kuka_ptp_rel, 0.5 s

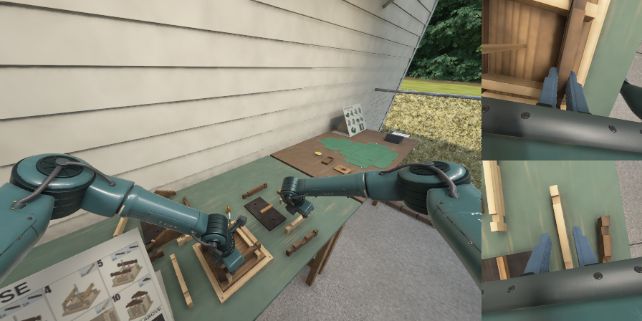R joints 89 36 -119 81 -117 71 117, 563 -314 80, 25 -43 -87, -86 -51 0, 32. L joints 95 9 -127 99 -100 42 36, 406 -23 57, 11 -21 -97, -86 -51 1, 13. Torso joints 497. Base. Head -7 30. Camera 119 -11 601, 86 -10 -50, -12 -99 0

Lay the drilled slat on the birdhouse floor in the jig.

R: PTP_REL {A1 -0.03, A2 -0.02, A3 0.01, A4 -0.07, A5 0.02, A6 -0.03, A7 -0.05}
L: PTP_REL {A1 -0.68, A2 -0.29, A3 -0.28, A4 -0.38, A5 -0.75, A6 -0.27, A7 0.45}
L: GRIP(0.0)
